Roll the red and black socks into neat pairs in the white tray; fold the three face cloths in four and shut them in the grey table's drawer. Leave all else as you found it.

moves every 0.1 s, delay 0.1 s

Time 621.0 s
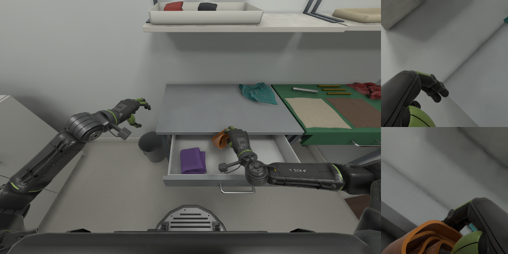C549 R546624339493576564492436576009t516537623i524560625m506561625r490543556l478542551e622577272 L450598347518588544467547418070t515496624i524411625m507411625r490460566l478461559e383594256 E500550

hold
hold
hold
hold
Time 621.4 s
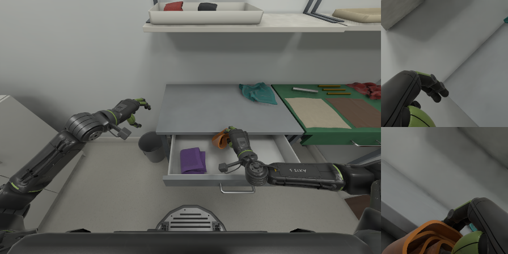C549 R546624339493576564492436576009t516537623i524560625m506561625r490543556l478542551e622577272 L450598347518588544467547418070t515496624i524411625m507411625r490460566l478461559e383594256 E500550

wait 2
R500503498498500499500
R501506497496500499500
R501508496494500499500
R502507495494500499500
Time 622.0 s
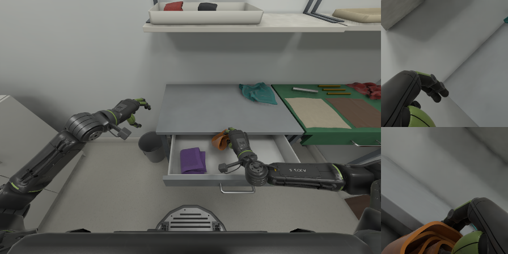C549 R546627337494581559491441580009t516536623i524560625m506561624r490543556l478542551e622577272 L450598347518588544467547418070t515496624i524411625m507411625r490460566l478461559e383594256 E500550

R502506495494500500500i499494499
R502506494494500500500
R502505494494500499500
R503505493493500499500t501511496i499494498m500494498e502493501
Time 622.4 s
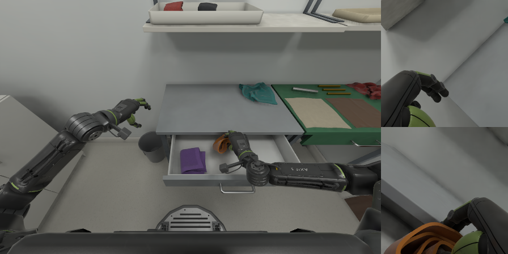C549 R547630335494585552491447584009t516536623i524559625m506560624r490543556l478542551e622576272 L450598347518588544467547418070t515496624i524411625m507411625r490460566l478461559e383594256 E500550

R504505493493500499500
R504505494494500499500
R503504494494500499500
R503504493494500500500
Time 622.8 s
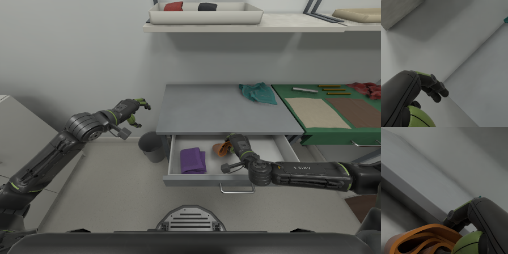C549 R548633332496590544490456589009t516535624i524558625m506559624r490543556l478542551e623574272 L450598347518588544467547418070t515496624i524411625m507411625r490460566l478461559e383594256 E500550

R503505493494500500500
R504505494493500499500
R504505494493500499500
R503505494494500499500
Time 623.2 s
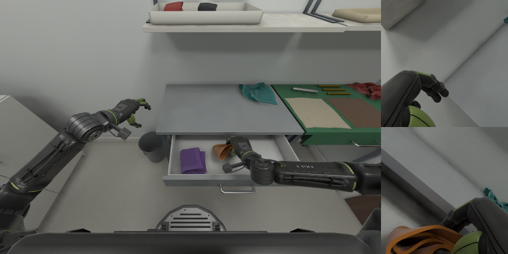C549 R550635329496594535490465593009t516535624i524558625m506559624r490543556l478542551e624572271 L450598347518588544467547418070t515496624i524411625m507411625r490460566l478461559e383594256 E500550

R503506494494500499500
R503506494494500500500
R503506494495500500500
R503506495496500499500
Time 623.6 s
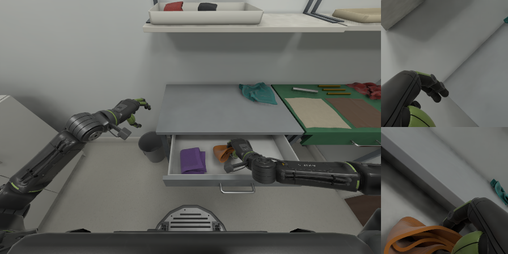C549 R551638326497596527490473596009t516534624i524558624m506558624r490543556l478542551e625572270 L450598347518588544467547418070t515496624i524411625m507411625r490460566l478461559e383594256 E500550

R503507495496500499500
R503507494496500500500
R503507494497500500500
R502507495497500499500
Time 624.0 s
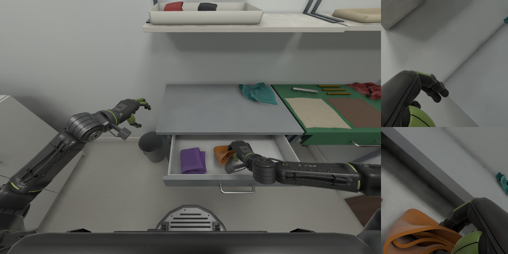C549 R552642324497597522490478597009t516534624i524558624m506558624r490543556l478542551e625572269 L450598347518588544467547418070t515496624i524411625m507411625r490460566l478461559e383594256 E500550

R501504497
hold
hold
R500498498
R500498496499500500500
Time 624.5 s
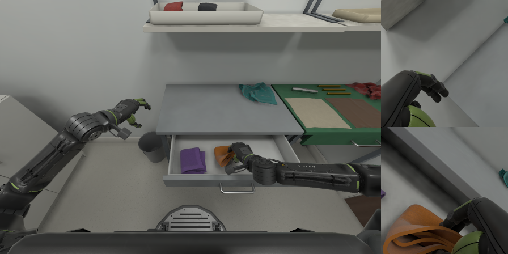C549 R553643323498598521489479597009t516534624i524558624m506558624r490543556l478542551e625572269 L450598347518588544467547418070t515496624i524411625m507411625r490460566l478461559e383594256 E500550

R500498495497500500500
R499497495497500500500
R499496495497500500500
R499497494497500500500
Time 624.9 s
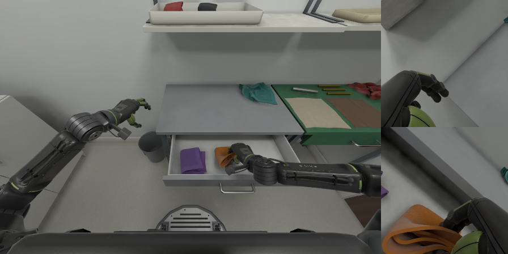C549 R552642321498598517489483598009t516534624i524558624m506558624r490543556l478542551e625571269 L450598347518588544467547418070t515496624i524411625m507411625r490460566l478461559e383594256 E500550

R499498495
R499498496498500500500
R500498497
hold
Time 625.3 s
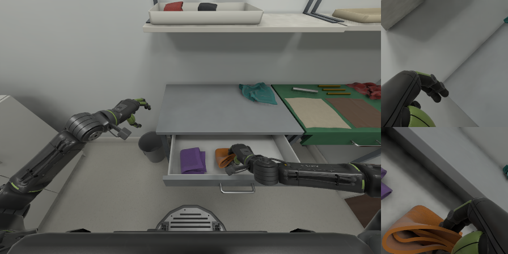C549 R552641319498599514489486598009t516534624i524558624m506558624r490543556l478542551e626571269 L450598347518588544467547418070t515496624i524411625m507411625r490460566l478461559e383594256 E500550

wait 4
R500500500
hold
hold
R499499500
hold
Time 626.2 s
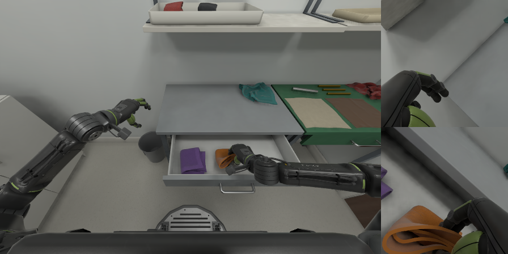C549 R552642319498599514489486598009t516534624i524558624m506558624r490543556l478542551e626571269 L450598347518588544467547418070t515496624i524411625m507411625r490460566l478461559e383594256 E500550

R500499500
Rt500513496
hold
R500500499
R500501499
R500502499
R500502500e499498503
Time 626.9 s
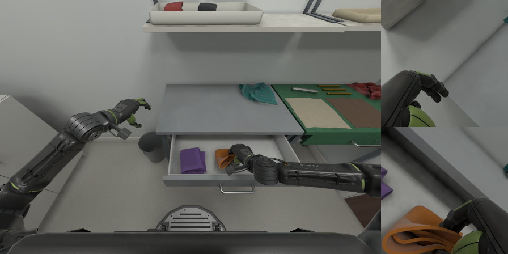C549 R552642319498599514490486598009t516534624i524558624m506558624r490543556l478542551e625571269 L450598347518588544467547418070t515496624i524411625m507411625r490460566l478461559e383594256 E500550

R500501499t500511497i499496499m500497499r500499501l500500501
R500500499t500503499i500501500m500501501r500498504l501497503
Rt499497500i500505500m500505501r500499506l501498505
R500500499t499496500i500505500m500505501r500498508l501498507
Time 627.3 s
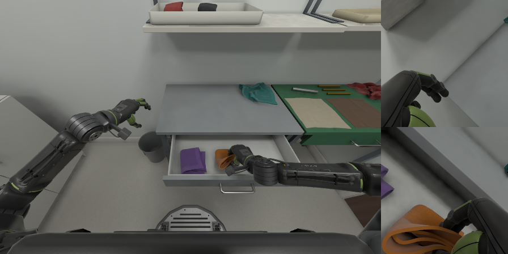C549 R552643319498599514489486598011t516533624i524559625m506559624r490542558l478540553e625571270 L450598347518588544467547418070t515496624i524411625m507411625r490460566l478461559e383594256 E500550

Ri500505501m500504501
Rt499495500i500505501m500504501
Ri500503500r500500502l500500502
Ri500503500m500503500
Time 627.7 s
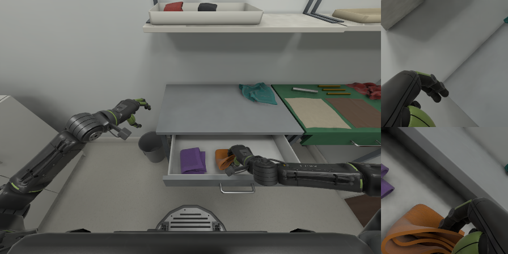C549 R552643319498599514489486598023t515527624i524566625m506566626r490540565l479539559e625571270 L450598347518588544467547418070t515496624i524411625m507411625r490460566l478461559e383594256 E500550

Rt500498500
R500499499t500497500i500503500m500503499
Ri500503500m500503500
R500499498t500497500i500503500m500504500
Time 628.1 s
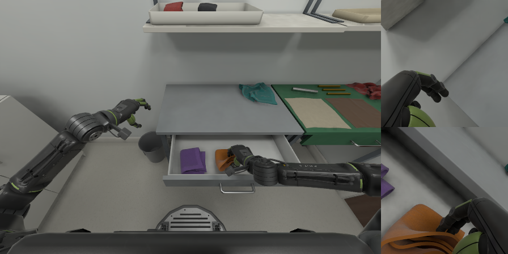C549 R552643319498599514489486598028t515525624i524568625m506568625r490540566l479539560e625571270 L450598347518588544467547418070t515496624i524411625m507411625r490460566l478461559e383594256 E500550

Rt500497500i500503500m500504500
R500499498t500497500i500503500
R501499498499500499500t500496500i500504500m500504500
hold
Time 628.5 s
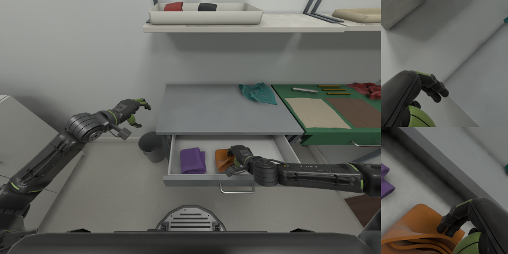C549 R552643318498599514489486598036t515522624i524572625m506573625r490540566l479539560e625571270 L450598347518588544467547418070t515496624i524411625m507411625r490460566l478461559e383594256 E500550

R500498499t500495500i500504500m500504500
hold
R500499498t500495500i500504500m500504500
R500499498499500500500i500503500
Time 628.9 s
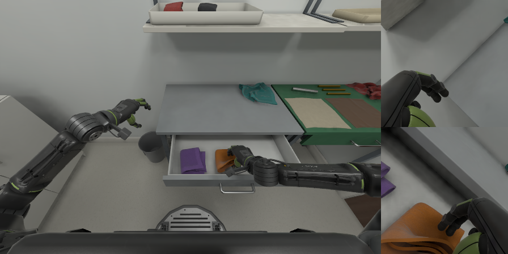C549 R552643318499599513489487599045t515517624i524577625m506577625r490540566l479539560e625571270 L450598347518588544467547418070t515496624i524411625m507411625r490460566l478461559e383594256 E500550

Rt501496500i500505500m500504500
R500498499i500503500
R500498498t500496500i500505500m500505500
R500498498499500500500t500497500i500503500m500503500
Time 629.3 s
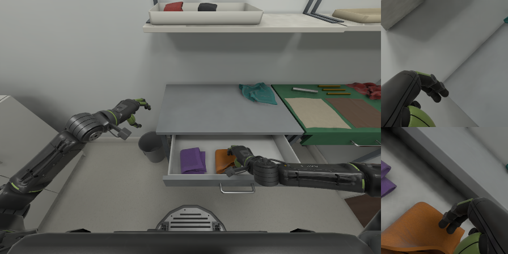C549 R552643317499599512489488599053t515513624i524581625m506581625r490540566l479539560e626570269 L450598347518588544467547418070t515496624i524411625m507411625r490460566l478461559e383594256 E500550

Rt500495500i500504500m500505500
R499499499499500500500t500497500m500503500
R500499498t500495500i500504500m500504500
R500498498499500500500t500497500
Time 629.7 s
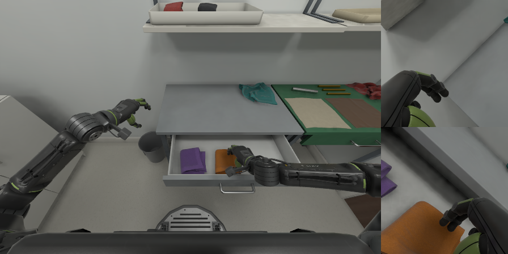C549 R552642317499599510489490599062t515508624i524585625m506586625r490540566l479539560e626570270 L450598347518588544467547418070t515496624i524411625m507411625r490460566l478461559e383594256 E500550

R500498498t500495500i500505500m500505500
Rt500497500i500503500m500503500
R500497498499500500500t500495500i500505500m500505500
R500496498t500497500i500503500m500503500
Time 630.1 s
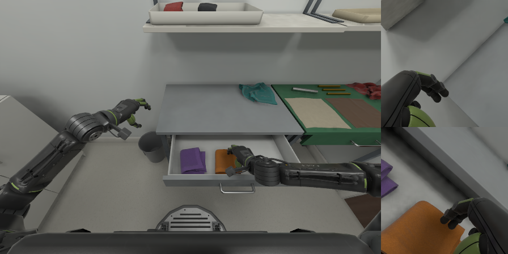C549 R552642316499600509489491599072t515504624i524590625m506590625r490540566l479539560e626570269 L450598347518588544467547418070t515496624i524411625m507411625r490460566l478461559e383594256 E500550

R500493499t500496500i500504500m500504500
R500490499t500497500i500503500m500503500
R500488499
R500487499
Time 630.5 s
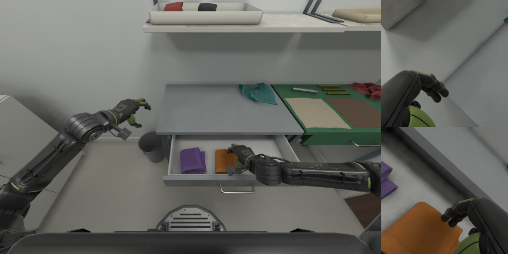C549 R552639315499600509489491599081t515499624i524595626m507595625r490540566l479539560e626568269 L450598347518588544467547418070t515496624i524411625m507411625r490460566l478461559e383594256 E500550

R501487500
R500487502501500500500
R500488504502500500500
R500488505502499500500
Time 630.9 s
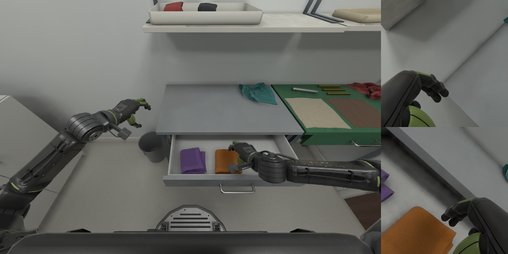C549 R552633316499600510489490599082t515498624i524595626m507595625r490540566l479539560e627566268 L450598347518588544467547418070t515496624i524411625m507411625r490460566l478461559e383594256 E500550

R500489506502499500500
R500490506503499500500
R500490507503500501500
R500489507503500501500t500501500
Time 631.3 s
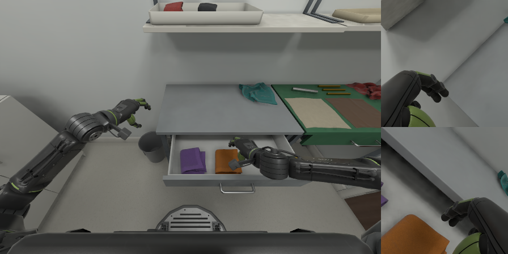C549 R552629319499599513488487598082t515498624i524595626m507595625r490540566l479539560e628565268 L450598347518588544467547418070t515496624i524411625m507411625r490460566l478461559e383594256 E500550

R500490507503499500500i500499500m500499500
R500490507503499500500
R500490507503499500500
R500490507503499501500i500499500m500499500
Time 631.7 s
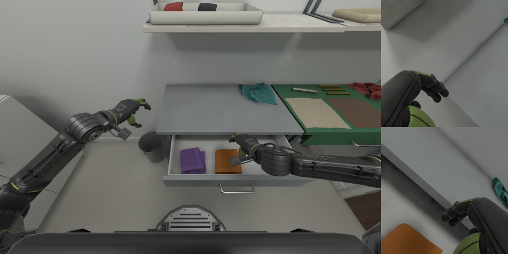C549 R552625323498598518487482598080t515499624i524594626m507594625r490540566l479539560e628564268 L450598347518588544467547418070t515496624i524411625m507411625r490460566l478461559e383594256 E500550

R500490507503500501500
R500491507503500500500t500501500e500494503
R500491507503499500500
R500490508503499500500
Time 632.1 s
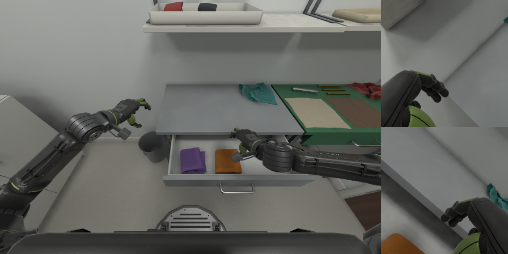C549 R552621326497598522487478597079t515500624i524594626m507594625r490540566l479539560e628561268 L450598347518588544467547418070t515496624i524411625m507411625r490460566l478461559e383594256 E500550

R500493505
R500497501501500501500
hold
hold
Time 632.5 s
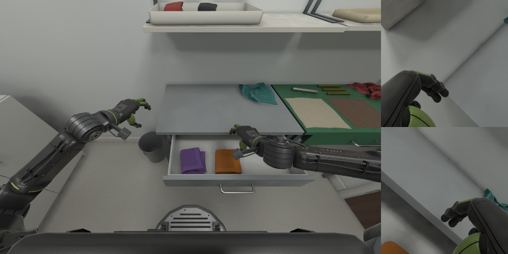C549 R552619328496597524486476596078t515500624i524594626m507594625r490540566l479539560e628561268 L450598347518588544467547418070t515496624i524411625m507411625r490460566l478461559e383594256 E500550

R498493504502499500500t500503500m500499500 L507501502501499500500t500499500
R496487508505498500500t500507501i500497500m500497500r500500499l500500498 L515502504502498499500t500498500i500501500m500501500
R495485510506498501500t500503500i500499500m500498500r500499500l501500500 L519503505502497499500
R495485510505498501500t500507500i500496500m500496500r500500498l500501498 L519503505502497500500t501498500
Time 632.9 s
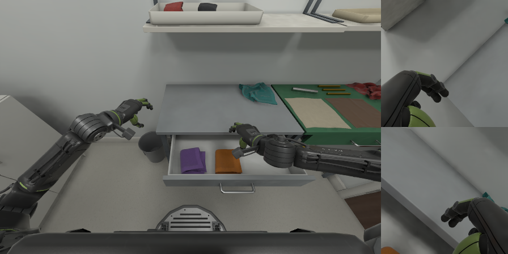C549 R551615330496596528485471595073t515504625i524592626m506592625r490540566l478539559e628561268 L454598349518587546469549418069t515495624i524411625m507411625r490460566l478461559e388599259 E500550

R494486511505498501500t500500499i500499500m500499500r500500501l500500501 L519503505502498499500i500502500m500502500
R493487511506498501500t500499500i500501500 L518503505502498499500t500498500m499500500
R493489512506498501500t500497500i500499500m500499500r500500501 L518503505502497499500i500502500m500502500
R493490512506497501500t500499500i500497500m500498500 L518503505503497499500t500498500m500501500
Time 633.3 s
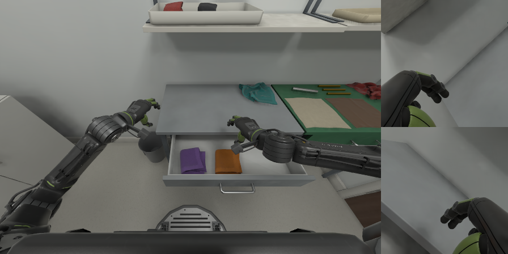C549 R548610336493593536483464591070t515505624i524591626m506590625r490540566l478539560e627560270 L462600351517586549472551419065t515493624i524413625m506413625r490460566l478461559e397606264 E500550

R492490513506497501500i500497500 L518503505503498500500i500501500m500502500
R492491514505498501500t500502500i500498500m500498500 L518504504502498500500t500498500i500501500m500501500
R491492514505498501500t500505500i500499500m500498500l501500499 L518503504502498499500i500502500m500502500
R491493513505498501500t500502500i500498500m500498500l501500500 L517503504502498499500
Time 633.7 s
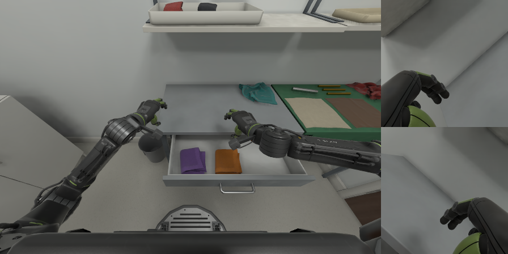C549 R544606343490589543479455587066t515507624i524588626m506588625r490540566l479539560e625561273 L471602354515584552476555420062t515491624i524415625m506414625r490460566l478461559e405612266 E500550

R490494513505498502500t500505500i500498500m500498500 L510502502
R490494514505498502500t500501500i500498500m500498500 L503500500501499500500
R490495514505498501500t500505500m500498500e493500511
R490495514505499501500t499500500i500501500m500499500
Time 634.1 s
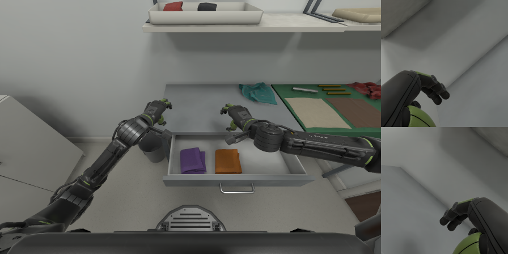C549 R540604349487586549478449583061t515510624i524586626m506585625r490540566l479539560e623562278 L474603355515583554478556420060t515491624i524416625m506416625r490460566l478461559e409614267 E500550

R490496514505498501500t500499500i500498500m500499500
R491497513504498501500
R494498508
hold
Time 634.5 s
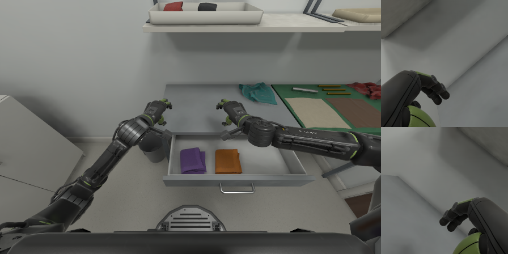C550 R536603355484583553477444580060t515509624i524584625m506585625r490540566l479539560e620564281 L474603355515583554478556420060t515491624i524416625m506416625r490460566l478461559e409614267 E500550

hold
hold
hold
hold
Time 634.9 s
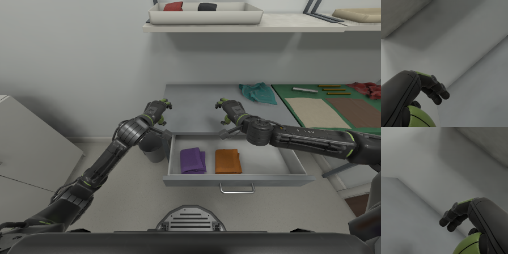C549 R536603355484583553477444580060t515509624i524584626m506585625r490540566l479539560e620564281 L474603355515583554477556420060t515491624i524416625m506416625r490460566l478461559e409614267 E500550

L498499500
hold
hold
hold
B500498500
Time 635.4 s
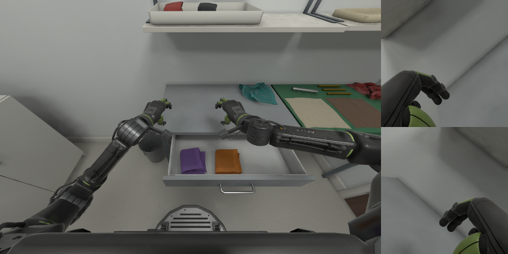C549 R536603355484583553477444580060t515509624i524584626m506585625r490540566l479539560e620564281 L473603355515583554477556420060t515491624i524416625m506416625r490460566l478461559e408613267 E500550

B500491500
B500482500
B501472500
B501463500
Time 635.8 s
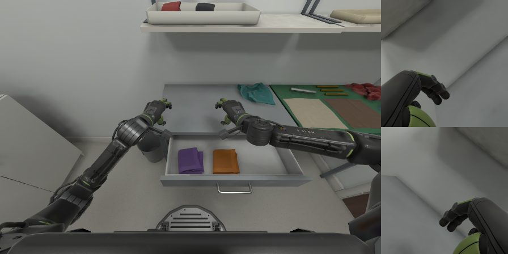C549 R537603355485583554477444580060t515509624i524584626m506585625r490540566l479539560e621564281 L474603355515583554478556420060t515491624i524416625m506416625r490460566l478461559e410613267 E500550

B501455501
B501449501
B502443500
B502440500
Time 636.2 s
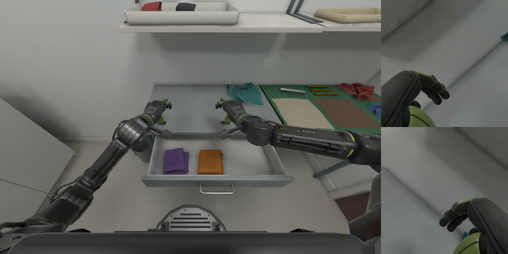C549 R536603355485583553477444580060t515509624i524584626m506585625r490540566l479539560e620564281 L474603355515583554478556420060t515491624i524416625m506416625r490460566l478461559e409613267 E500550

B501436500
B501435501
B502434501
B502436500
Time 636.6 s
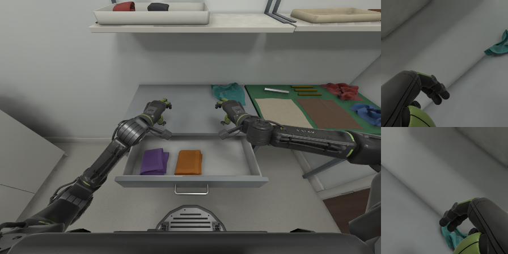C549 R536603355484583554477444580060t515509624i524584626m506585625r490540566l479539560e616564281 L473603355515583554477556420060t515491624i524416625m506416625r490460566l478461559e405613267 E500550

R499499500 B501439500
B501444500
B501449501
B501455500
